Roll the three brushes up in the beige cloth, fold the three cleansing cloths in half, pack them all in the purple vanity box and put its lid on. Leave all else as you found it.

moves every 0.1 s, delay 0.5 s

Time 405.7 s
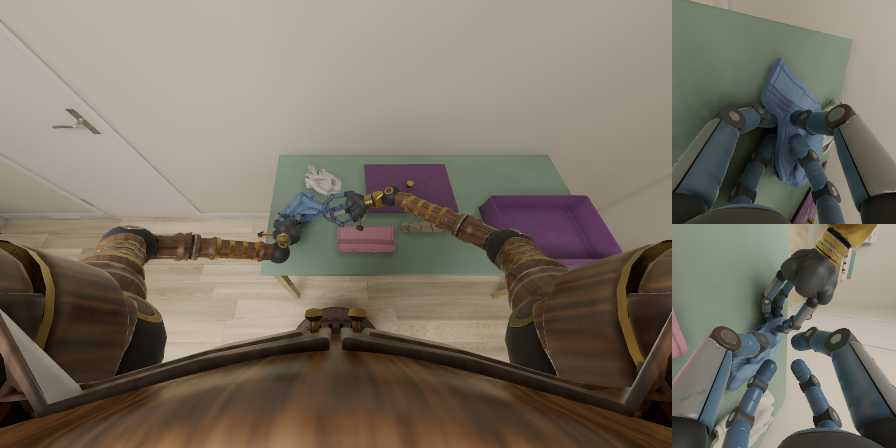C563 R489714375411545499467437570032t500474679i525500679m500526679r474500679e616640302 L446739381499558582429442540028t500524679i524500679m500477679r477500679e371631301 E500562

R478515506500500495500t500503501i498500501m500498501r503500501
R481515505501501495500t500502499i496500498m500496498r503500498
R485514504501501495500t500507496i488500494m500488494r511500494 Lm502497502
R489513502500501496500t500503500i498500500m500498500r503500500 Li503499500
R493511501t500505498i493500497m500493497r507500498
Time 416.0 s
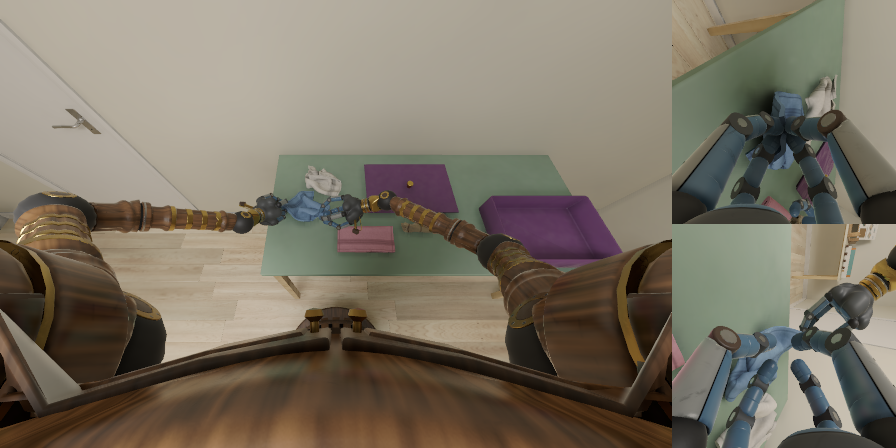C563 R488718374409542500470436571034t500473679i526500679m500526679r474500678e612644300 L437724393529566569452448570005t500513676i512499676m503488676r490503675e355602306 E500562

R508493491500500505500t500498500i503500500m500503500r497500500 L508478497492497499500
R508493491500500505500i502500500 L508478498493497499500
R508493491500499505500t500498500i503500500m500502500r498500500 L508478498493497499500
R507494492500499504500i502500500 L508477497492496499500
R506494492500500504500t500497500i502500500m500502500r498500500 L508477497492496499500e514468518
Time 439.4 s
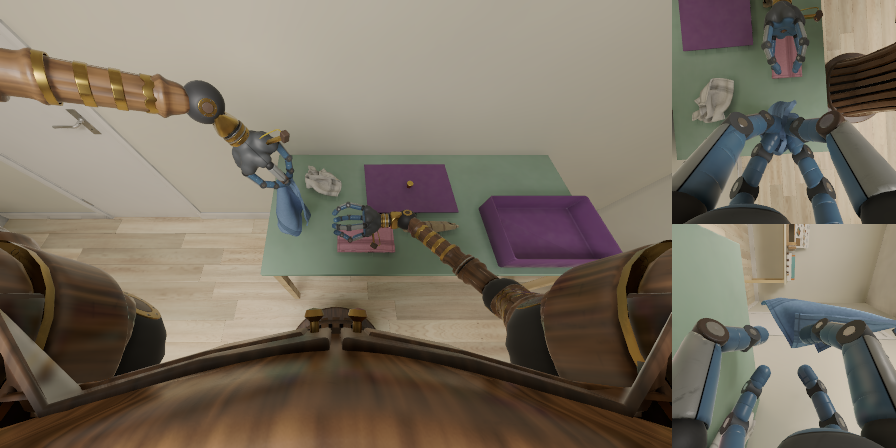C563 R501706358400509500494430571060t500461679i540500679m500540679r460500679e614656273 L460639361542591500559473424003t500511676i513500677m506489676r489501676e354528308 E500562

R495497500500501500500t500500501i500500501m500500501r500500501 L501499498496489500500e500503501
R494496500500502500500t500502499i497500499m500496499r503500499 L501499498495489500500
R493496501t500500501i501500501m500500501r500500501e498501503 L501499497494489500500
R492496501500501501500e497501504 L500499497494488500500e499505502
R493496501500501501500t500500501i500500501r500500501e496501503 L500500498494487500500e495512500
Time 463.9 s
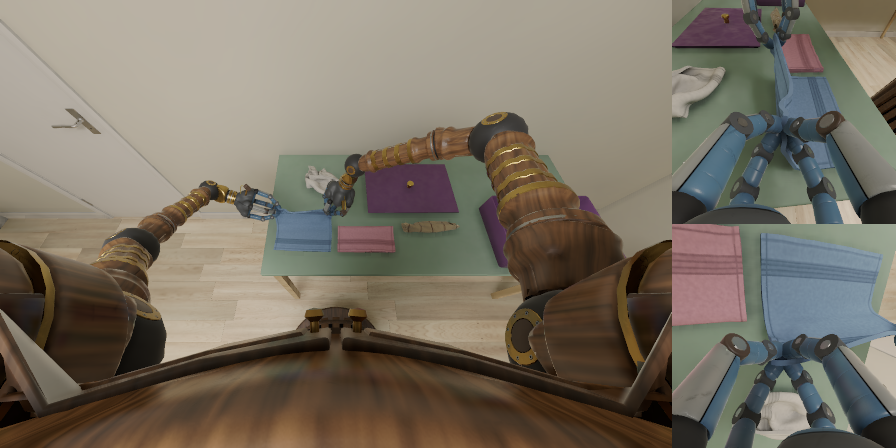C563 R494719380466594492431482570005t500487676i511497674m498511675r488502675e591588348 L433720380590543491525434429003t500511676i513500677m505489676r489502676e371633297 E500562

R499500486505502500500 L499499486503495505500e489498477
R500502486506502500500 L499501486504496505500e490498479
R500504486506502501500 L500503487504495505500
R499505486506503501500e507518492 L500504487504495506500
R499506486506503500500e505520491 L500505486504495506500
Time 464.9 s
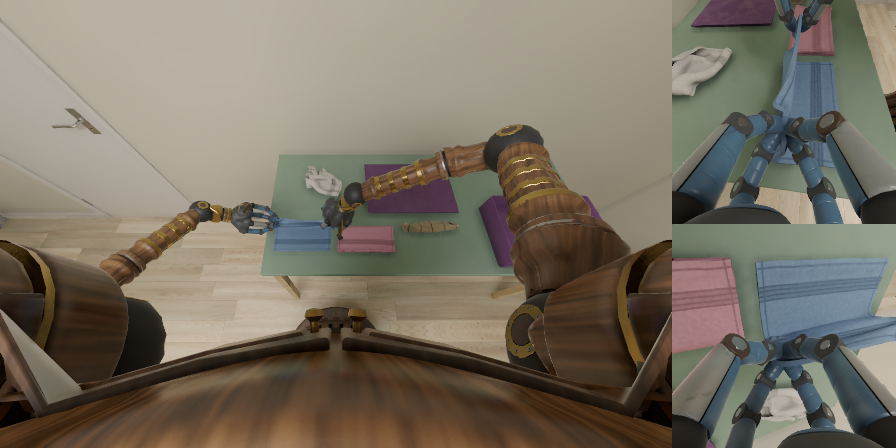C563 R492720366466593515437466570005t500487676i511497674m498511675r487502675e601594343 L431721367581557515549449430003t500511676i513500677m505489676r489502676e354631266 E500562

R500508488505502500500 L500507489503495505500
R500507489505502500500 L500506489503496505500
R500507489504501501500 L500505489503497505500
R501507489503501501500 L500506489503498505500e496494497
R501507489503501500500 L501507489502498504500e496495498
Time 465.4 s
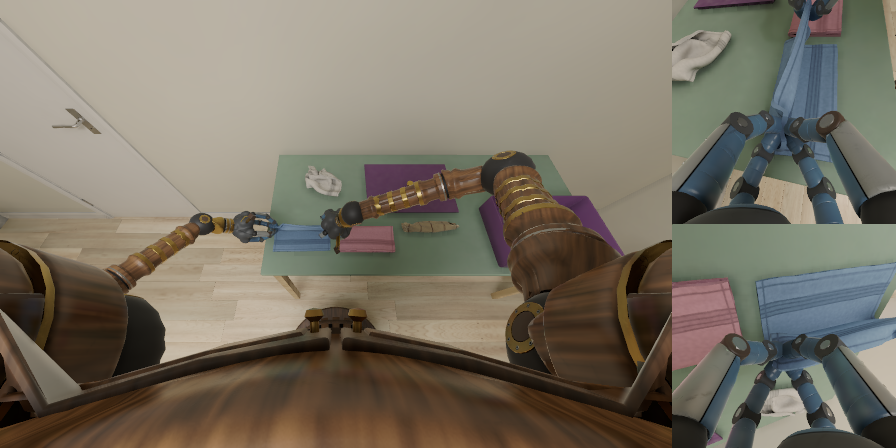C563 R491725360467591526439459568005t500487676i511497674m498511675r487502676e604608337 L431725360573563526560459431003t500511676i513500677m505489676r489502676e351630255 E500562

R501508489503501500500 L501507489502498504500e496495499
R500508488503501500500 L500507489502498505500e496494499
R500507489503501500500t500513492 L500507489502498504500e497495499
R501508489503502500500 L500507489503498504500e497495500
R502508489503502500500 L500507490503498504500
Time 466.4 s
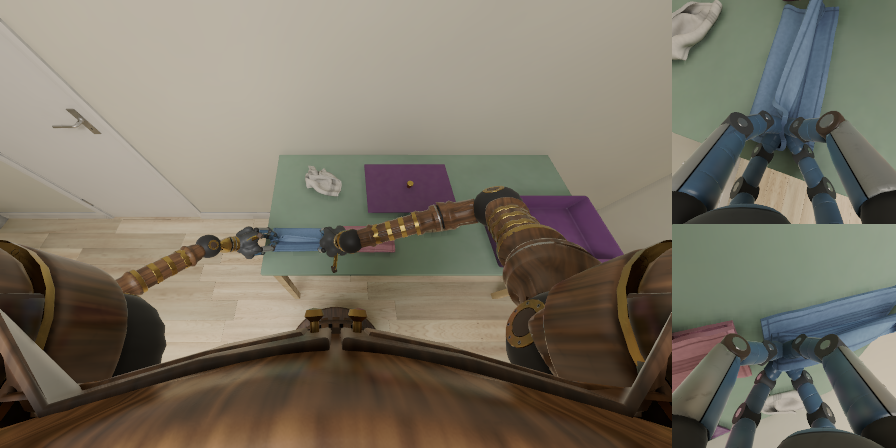C563 R490734349468587538443450565005t500487675i511497674m498511675r487502676e605626325 L430734350559571539572476435003t500511676i513500677m505489676r489502676e346624249 E500562

R501503495502501500500 L501502495501499503500
R501502496502500500500 L501501497501498503500
hold
L501500499
hold
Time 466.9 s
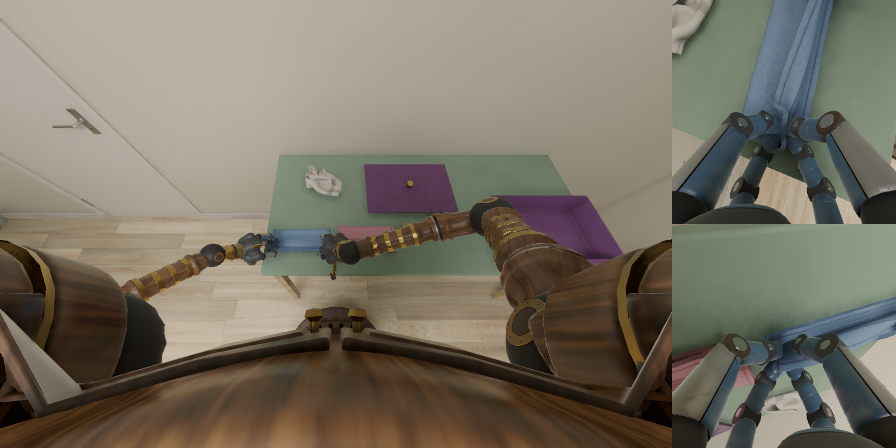C563 R490738345469585543444447564005t500488675i511497674m498512675r487502676e605631321 L430737346553573543575483436003t500511676i513500677m505488676r490502676e347625244 E500562

hold
hold
hold
hold
L500499499
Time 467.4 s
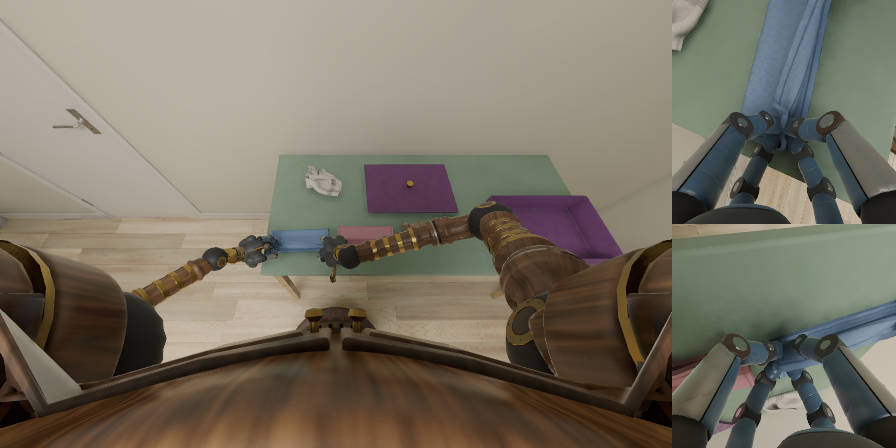C563 R490739344469584545444446563005t500488675i511497674m498512675r487502676e604633320 L430739345550574546577487437003t500511676i513500677m505488676r490502676e350630238 E500562

hold
hold
hold
hold
hold
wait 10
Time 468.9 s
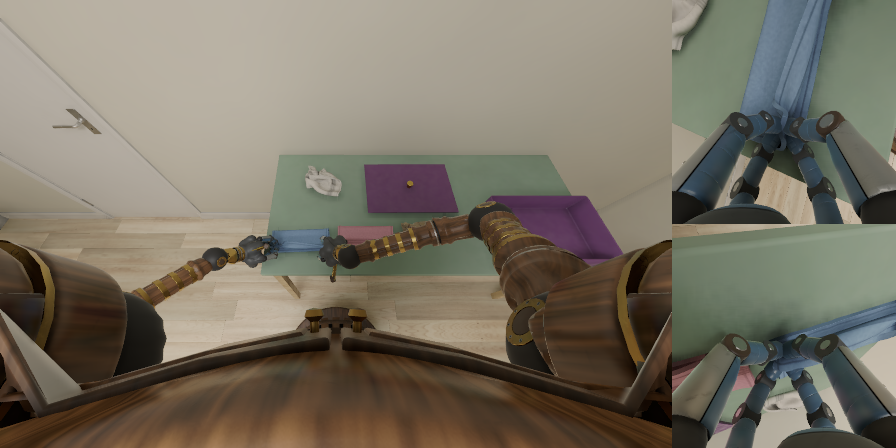C563 R490739344469584545444446563005t500488675i511497674m498511675r487502676e604633319 L430739345550574545577487437003t500511676i513500677m505488676r490502676e350630238 E500562

hold
hold
hold
hold
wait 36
R501497501 L500497500502504501500
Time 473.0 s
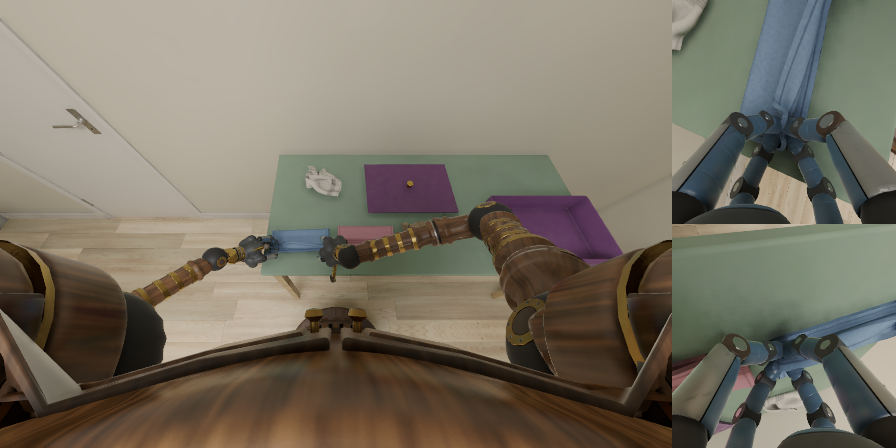C563 R490739344469584545444446563004t500488675i511497674m498511675r487502676e604633319 L430739345550574545577487437003t500511676i513500677m505488676r490502676e350630238 E500562

R501494503 L500494501504508501500
R501490506501500499500 L500490504505510502500
R501488509 L500488506506511502500
R501487509500500499500 L500487506506511501500e481460554
R502488509 L499488506505511502500e488469542
R502488509500501499500 L500488507505511502500e497490514
R501488510 L501487506506512501500e504510489
R501488509500500499500 L501488506507514501500e508521479
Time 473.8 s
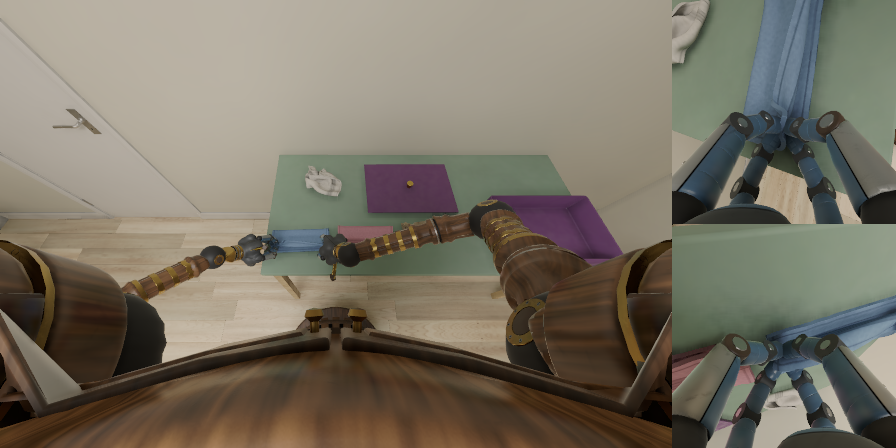C563 R490737346470584545444446562004t500488675i511497674m498511675r487502676e604632321 L430736346553573544571491430003t500511676i513500677m505488676r490502676e345623246 E500562

R501489510500500498500 L501490508507515501500e511524482
R501491511500500498500 L500491509507516501500e512523490
R501492512 L500492511508517500500e512520498
R501493512500500498500 L500493511508517500500e511516506
R501493511 L501494510507517500500e510513511
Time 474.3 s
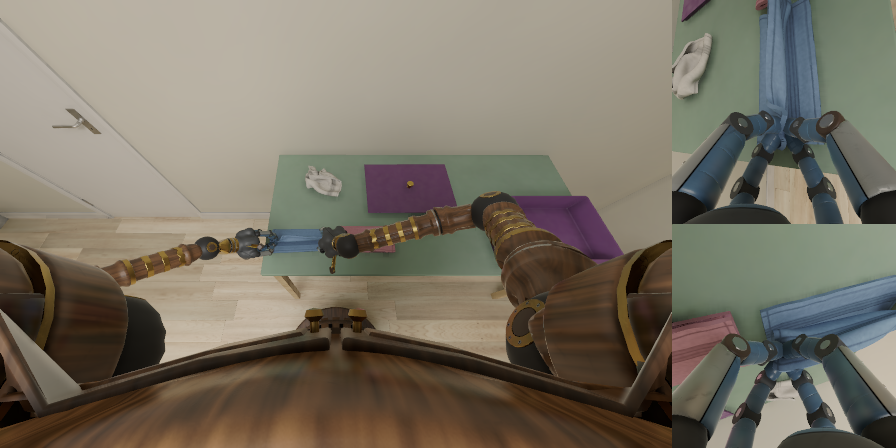C563 R490730351472584545443447563004t500488675i511497674m498511675r487502676e605627324 L430731349560570539554500416003t500511676i513500677m504488676r490502676e341614257 E500562

R500494508500500498500 L500495508507516501500e508510514
R501495505 L501496505507516501500e508508515
R501497503501500499500 L501497502507515501500e507506514
R501500500502500499500 L501500499508513501500
R501502497503501499500 L501502497508511501500
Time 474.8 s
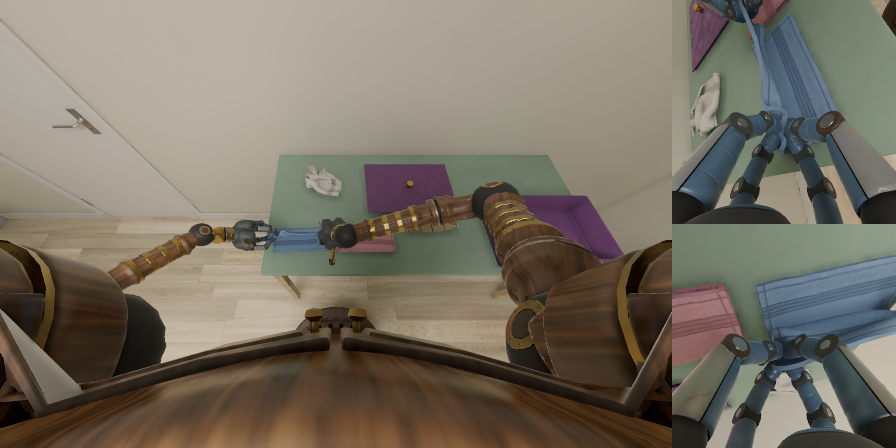C563 R490726358474586545441449563004t500488675i511497674m498511675r487502676e603622329 L430726355570566529527514405003t500511676i513500677m504488676r490502676e346624253 E500562

R501504494504501499500 L501504494508510502500e503504505
R501507492504501499500 L500505493507510502500
R501508491504501499500 L500506492507509502500
R501509492504501499500 L501507490507509501500
R501509491503501499500 L501508490507509501500
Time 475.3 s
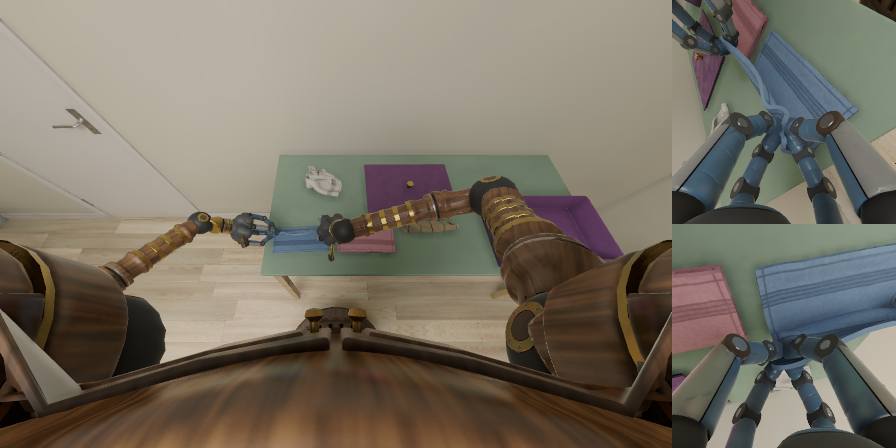C563 R490724361477586546440450562004t500488675i511497674m498511675r487502676e601621331 L430725357576563517498527404003t500511676i513499677m504488676r490502676e350628258 E500562

R501509491503501499500 L500508490506509502500
R501508491503501499500e494508497 L500507491506509502500
R501507492503501499500 L501507492506508502500
R501506494503500500500 L501506493504505501500
R500507493502500500500 L500505493503504501500
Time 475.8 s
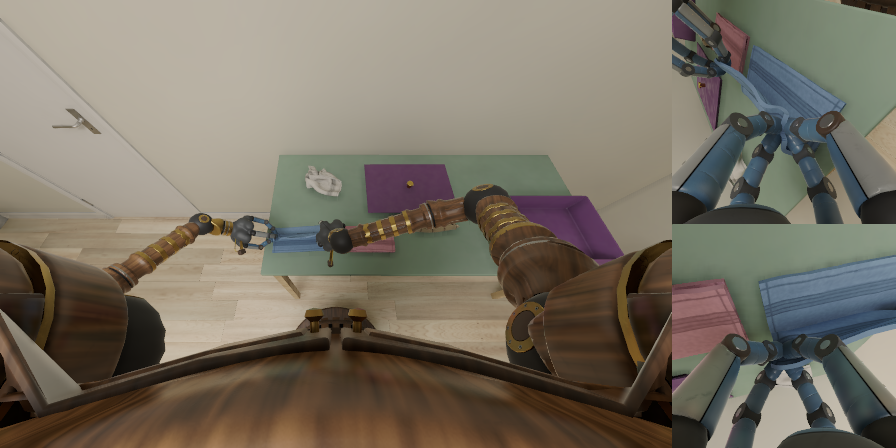C563 R490728358479583552440447560004t500488675i511497674m498511675r487502676e599626328 L430728353577563511480540410003t500511676i513499677m504488676r490502676e352631258 E500562

R501507493502501500500 L500506493503503501500m497524484
R501507493502501499500 L500506493503503500500
R501507493502500499500 L500506493503503500500
R500506493502500500500 L500506494503503501500e502501501
R501506494 L501505494503503501500e502501502
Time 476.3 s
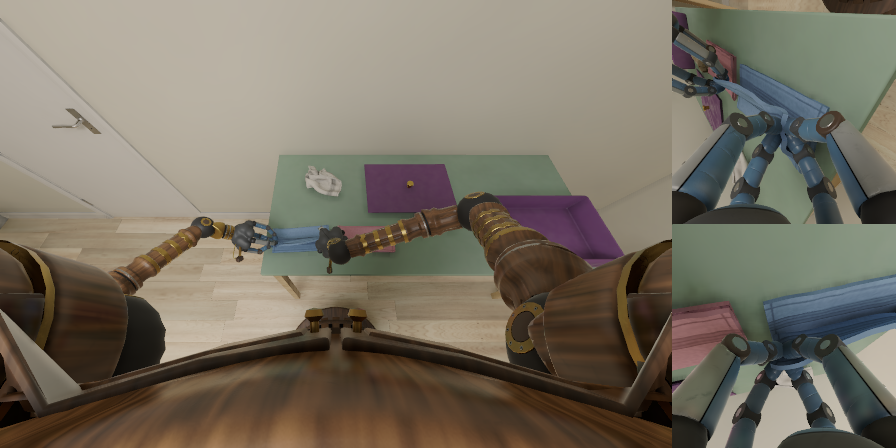C563 R490732354481580556440445558004t500488675i511497674m498511675r487502676e597631325 L430732349577564507467549419003t500511676i513499677m503488676r490502676e354633257 E500562

R501506495502501500500 L501504494503503501500e502502501
R501505496 L501504495503503500500e502503500
R501503495501500500500 L500503496502502500500
R501502497501500499500 L500502497502502501500
R501501498
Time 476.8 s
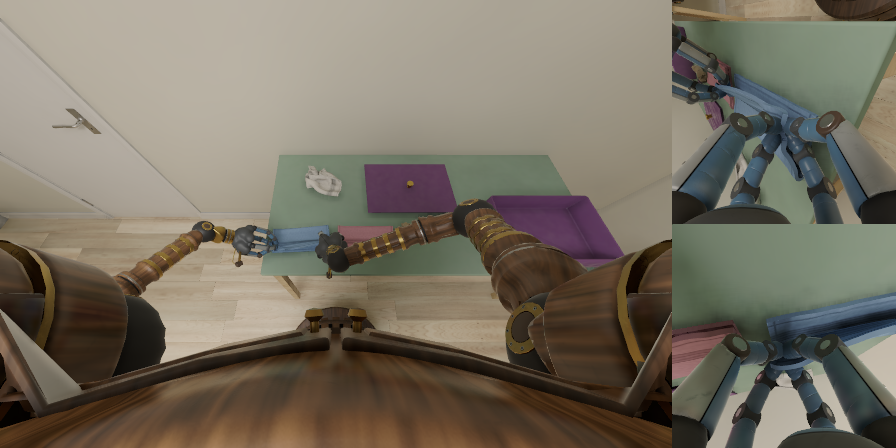C563 R490737351482579559440444557004t500488675i511497674m498511675r487502676e595635322 L430736346577564506462553424004t500511676i513499677m503488676r490502676e355635256 E500562

R501500499501500500500
hold
hold
hold
hold
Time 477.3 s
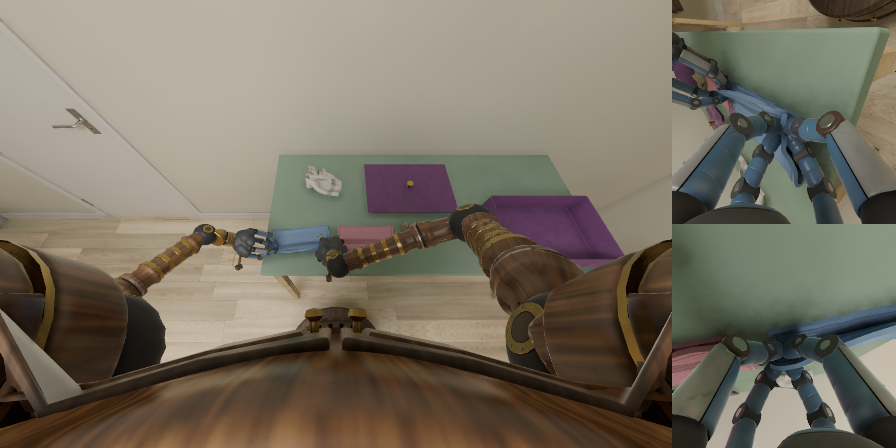C563 R490739349483577561440443556004t500488675i511497674m498511675r487502676e594637321 L430739344576564506458556428004t500511676i513499677m503488676r490503676e356636255 E500562

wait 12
R502499500 L501498500
R502498501 L501497501
R502496502 L501495503
R501495502 L501494504
R501494502 L501493505
R501494502 L501494505
R501496502 L501495504
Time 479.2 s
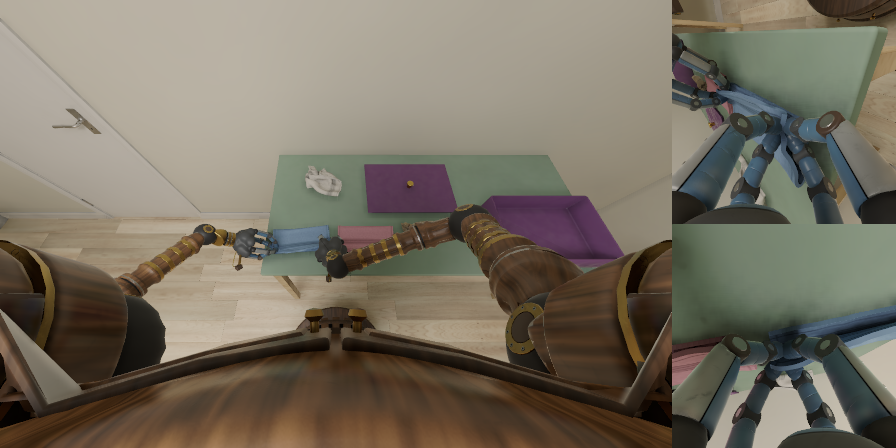C563 R490739349483577562440443555004t500488675i511497674m498511675r487502676e594638320 L430739344576564506458556429004t500511676i513499677m503488676r490503676e356636255 E500562

R501497501 L501496503
R501499500 L500498502
R501501499e498498502 L500501502
R501503499e497499502 L501503501
R501503499 L501504501
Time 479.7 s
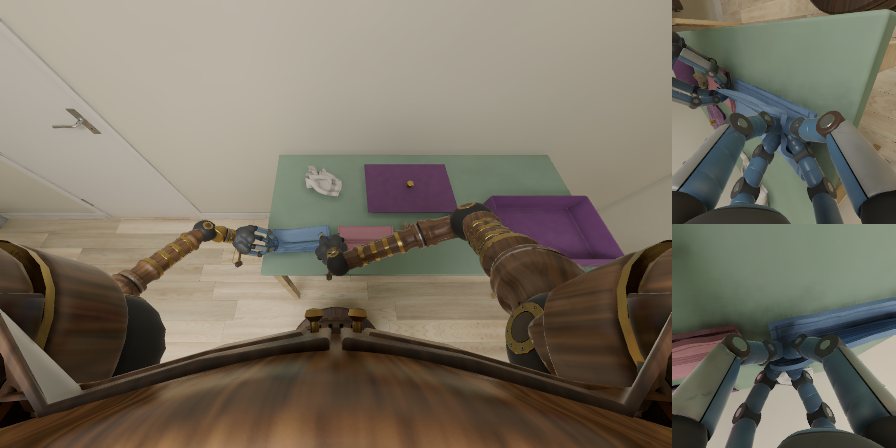C563 R490737351483577562439443555004t500488675i511497674m498511675r487502676e594636321 L430736347576564506458556429004t500511676i513499677m503488676r490503676e355635257 E500562

R501504499 L501505501
R501504499 L501505501
R501503499 L500504500
L500502500
R501500499
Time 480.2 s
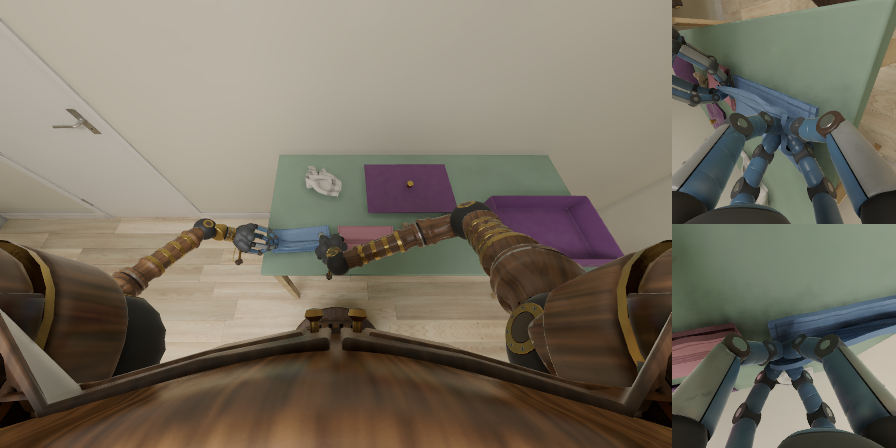C563 R490737351483577562439443555004t500488675i511497674m498511675r487502676e594636322 L430737348576564506458556429004t500511676i512499677m503488676r490503676e356636258 E500562

hold
R502500499
hold
hold
hold
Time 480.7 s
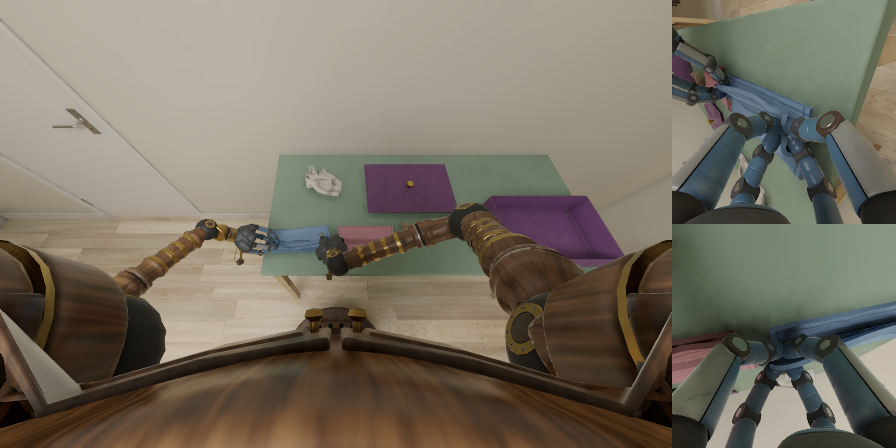C563 R490739351483577562440443555004t500488675i511497674m498511675r487502676e593637321 L430739349576564506458556429004t500511676i512499677m503488676r490502676e357637259 E500562

R501497500499500500500 L500497500500499500500
R501494502 L500494501499497500500
R501490504498500501500 L500489502498495499500
R501487505 L501486504498494499500
R501485506498499501500 L501484506498494500500e493493500
R501485507497499501500 L500484506497494500500e493491501
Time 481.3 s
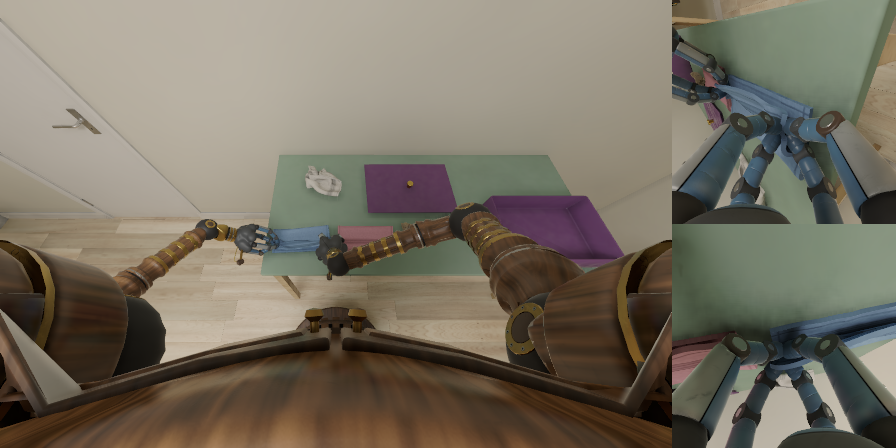C563 R491740351483577562440443555004t500488675i511497674m498511675r487502676e594637321 L430739349576564506458556429004t500511676i513499677m503488676r490502676e357637259 E500562

R501485508 L500484507497493499500e495493500
R501486508498500500500 L500485508497493499500e496495500
R501489508497499500500 L501487508497494499500e497496504
R501489510498499501500 L501489510496494499500e498496508
R501489512498499501500 L501489513496494499500e499497511
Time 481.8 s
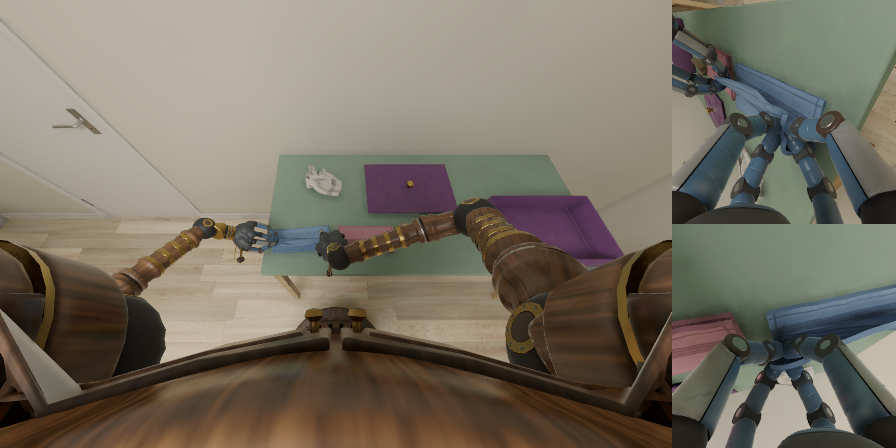C563 R491734354482579559440444557004t500488675i511497674m498511675r487502676e596633324 L430734352576564510465554423004t500511676i513499677m503488676r490502676e355635257 E500562

R501490512498500501500 L501490514496495499500e499497512
R501490513498500501500 L501490514495495498500e500497513
R501491511497499501500 L501491512495494498500
R501493508 L501494509495494499500
R501496505498500501500 L501496505496495499500
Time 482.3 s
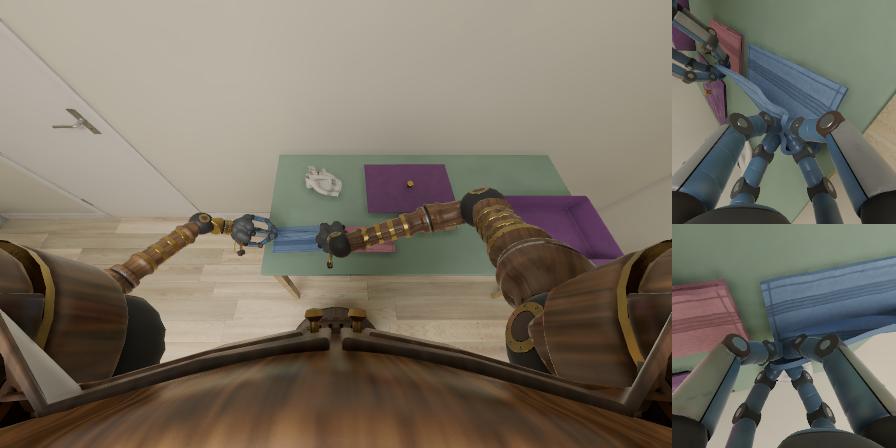C563 R490728359481581555440446559004t500488675i511497674m498511675r487502676e599627327 L430727357576564515476549416004t500511676i513499677m504488676r490502676e352631258 E500562

R501499500500500500500e498496504 L501498501500499500500
R501501497 L501501497503504501500
R501504494502500500500 L501504494504507501500
R501507493503501500500 L501507493505507501500
R501509491503501499500 L501509491505507501500
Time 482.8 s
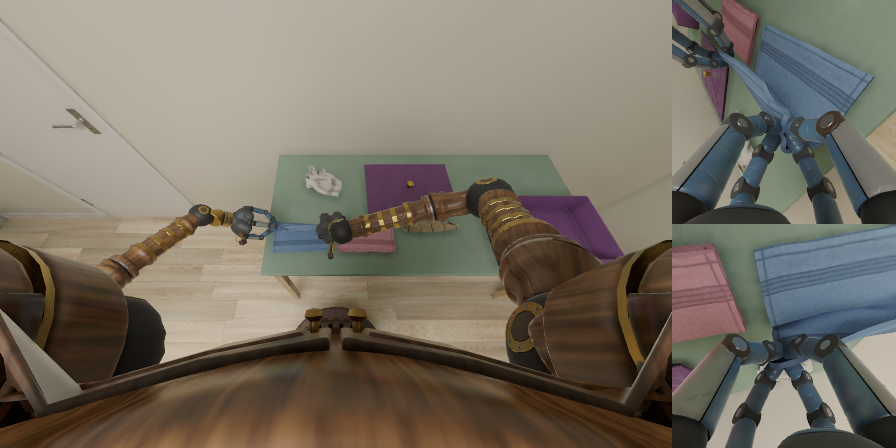C563 R490723365479583551440448560004t500488675i511497674m498511675r487502676e600622330 L430723364576563517486541410003t500511676i512499677m504488676r489502676e352629263 E500562

R501510490503500499500 L500509489504507501500
R501510490 L500510489504506502500
R501510490502501500500 L501511489504506502500
R501509491503501500500 L501509489504506501500e503503502
R501509491 L501508490503506501500
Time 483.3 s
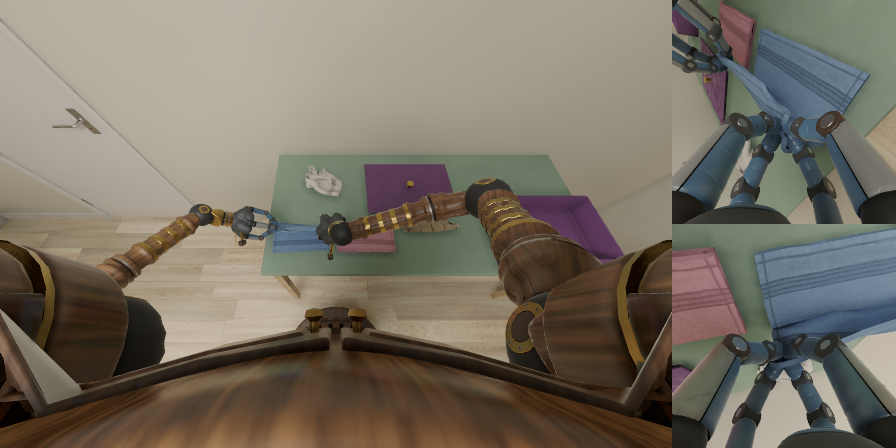C563 R490725364480582553440447560004t500488675i511497674m498511675r487502676e599623330 L430724363576563514480544413004t500511676i512499677m504488676r489502676e353631263 E500562

R501508491502501500500 L501507491503505501500
R501507492 L501507491502503501500
R501507491501500499500 L500507491502503501500
R502506492502500499500e495504499 L501507491502503500500
R501507492 L501507491502503500500
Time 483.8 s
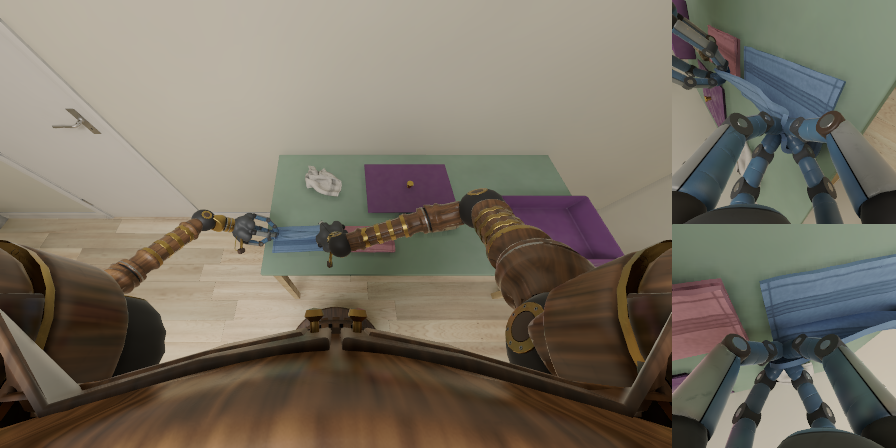C563 R490731359481580556440445558004t500488675i511497674m498511675r487502676e598629326 L430730357576564510469550419004t500511676i512499677m503488676r489502676e355633262 E500562

R501507492501500500500 L501506492502503501500
R501506492501500500500 L501505492
R501505492502501500500 L501505492501502500500
R501505493 L500505493502503500500
R501504494501500499500 L500504494
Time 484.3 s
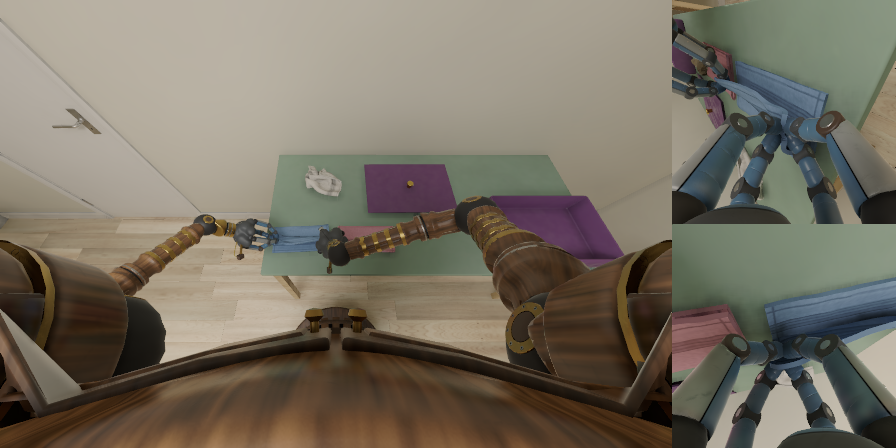C563 R490735355482579559440444557004t500488675i511497674m498511675r487502676e596633324 L430735353577564508463554424004t500511676i512499677m503488676r489502676e356635260 E500562

R501502496 L501503495501502501500
R501501497501500500500 L501501497
hold
R501500499
hold
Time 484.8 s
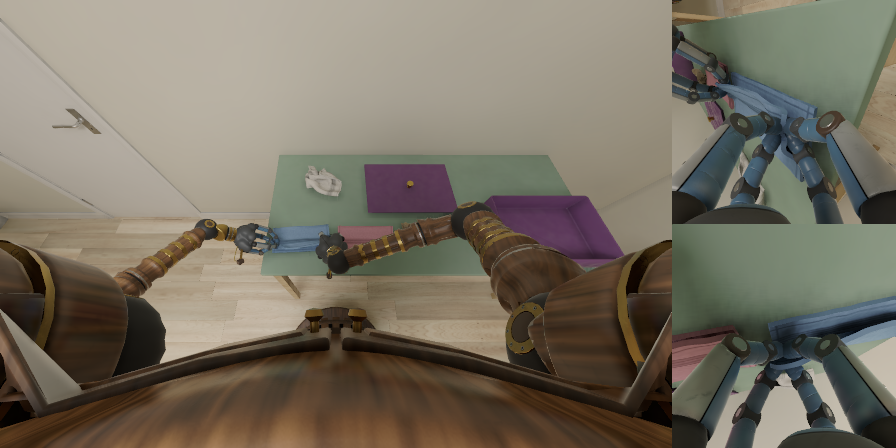C563 R490738352483577561440443556004t500488675i511497674m498511675r487502676e594636321 L430738349577564506459556428004t500511676i512499677m503488676r489502676e357637258 E500562

hold
hold
hold
hold
L501499499501500500500
hold
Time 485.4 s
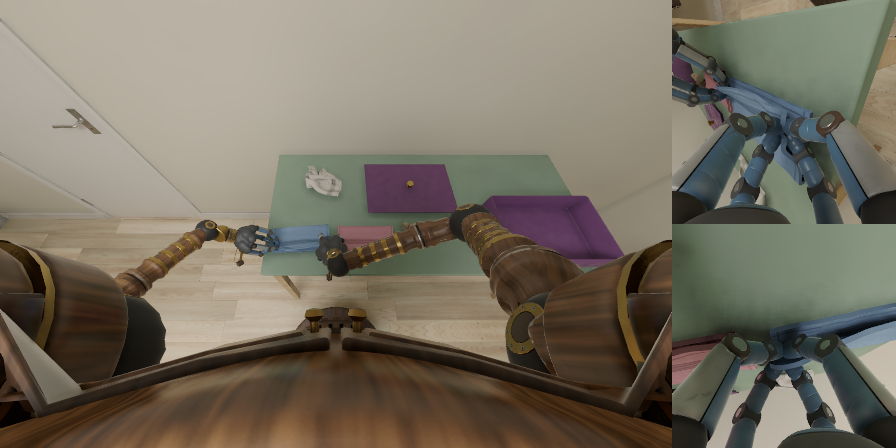C563 R490739351483577562440443555004t500488675i511497674m498511675r487502676e594637321 L430739348576564505458556429004t500511676i512499677m503488676r489502676e357637258 E500562

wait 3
Rt500512493i482503489m502481488r521498487 Lt500489493i479501486m497520487r519498488
Rt500511494i484503490m502482489r519498488 Lt500491495i482501489m497517490r516498491
Rt500510494i485503490m502483489r518498488 Lt500492495i483501489m497516490r515498491
R501499499t500505497i492503495m502490494r511498494 L500498499t500496498i490501494m497509495r508498495
R501498499t500496501i504503501m502503500r498498500 Lt500504501i501501499m497499500r497498500
Rt500492503i509503504m502509503r493498503 Lt500507503i506501502m497494502r492498503
Rt500492503i509503504m502509503r492498503 L501499500t500507503i506502502m497493502r492498503
Rt500494503i508502504m501508503r493498503 Lt500506503i505501502m498494502r493498503
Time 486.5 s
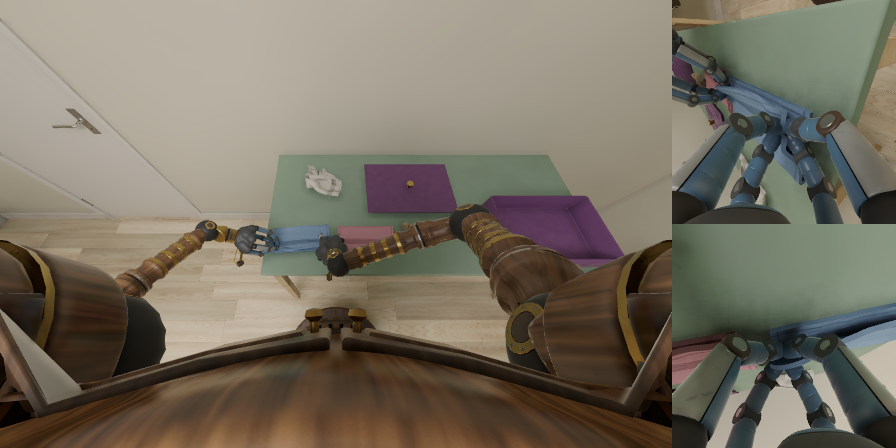C563 R490739351483577562440443555004t500488676i511497675m498512676r487502676e594637321 L430739348577564506458557429004t500511676i513499677m503488677r489502676e357637258 E500562

Rt500496501i505500501r495499501 Lt500503501i504500501m499496501r495499501
R501499499i502500500m500502500 Li502500500m500498500r498500500
Rt500497500 L500498499t500500499
hold
R501498499t500497500i501500500m500501500 L500498499t500501500i501500500m500499500r499500500
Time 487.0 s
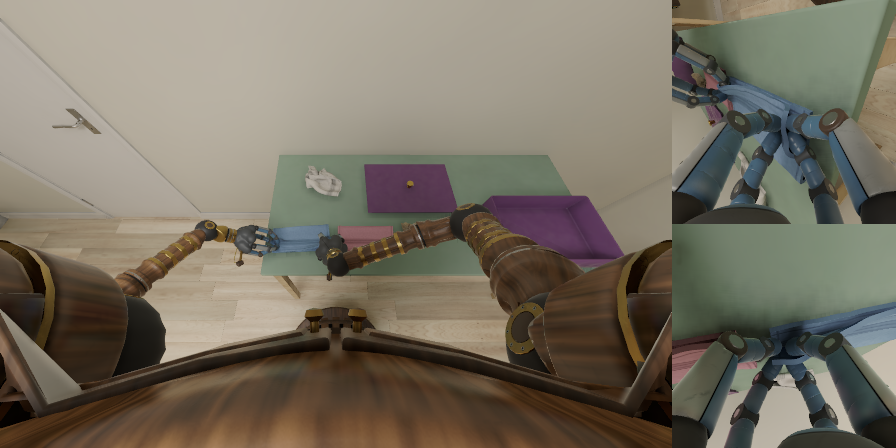C563 R490739351483577562440443555018t500481678i519500678m500519678r482501678e594637321 L430739348576564506458557429015t500518679i517500679m500483678r483501678e357637258 E500562

R502496497 L498498499
R502494494t500496501m500502500r499500500 L494497499t500502500i502500500m500498500r498500500
R503491492t500499500i501500500m500501500 L490495500e496495503
R503489490i502500500m500502500r498500500 L488493500t500502500i502500500m500498500r498500500
R504487490e503495503 L486492500
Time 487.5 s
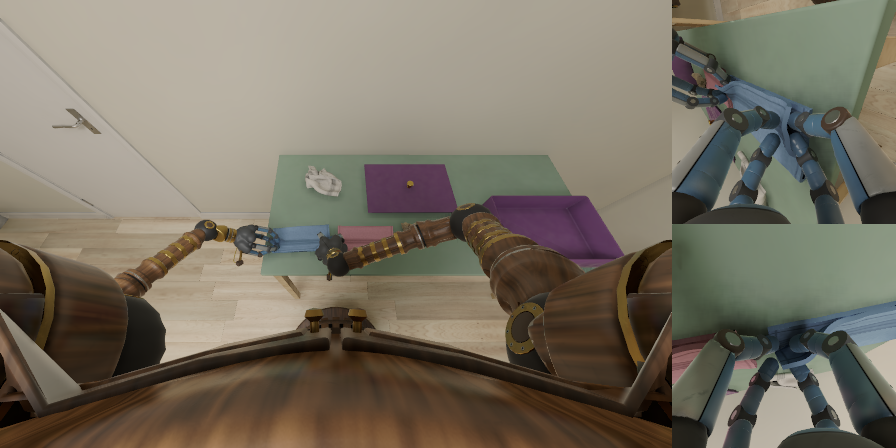C563 R490739351483577562440443555025t500478679i523500679m500523679r477500679e594637321 L430739348576564506458557429022t500520679i521500679m500479679r479500679e357637258 E500562

R504486491 L487492500t500502500i502500500m500498500r498500500
R503486493 L488491501
R503487496500500499500t500499500 L490490502500500499500t500502500i503500500m500498500r498500500
R503487500501497496500 L492488503500500498500t500502500i502500500
R503486503503494493500i501500500m500501500r499500500 L495486504500500496500t500503500i503500500m500497500r498500500
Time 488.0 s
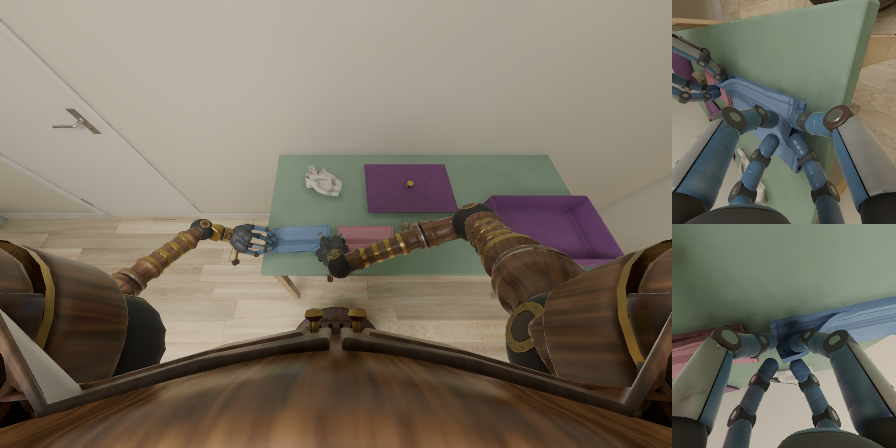C563 R491735348483577562440442555030t500475679i524500679m500524679r476500679e596636321 L426737348576564506458557429026t500523679i523500679m500477679r477500679e355635258 E500562

R504485507504492491500 L496483506500500495500t500502500m500498500r498500500
R504484510504491490500 L496481508500500494500t500502500i502500500m500497500r497500500e500499508
R505484512504490489500e490477522 L497480509500500493500e501499510
R505486511504490489500t500499500i501500500m500501500r499500500e489476521 L498481509500500493500t500502500i502500500m500498500r497500500e502501509
R505487511504491489500 L499483508500500493500e503502509
